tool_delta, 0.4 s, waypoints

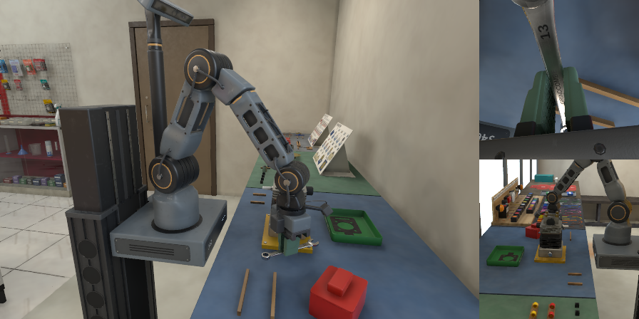R 127 382 592, 0 100 0, 42 0 -91, 12. Base. Camera 456, 0 25 97, 100 -1 0

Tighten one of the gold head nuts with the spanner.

R536524420499499434488 B500500500
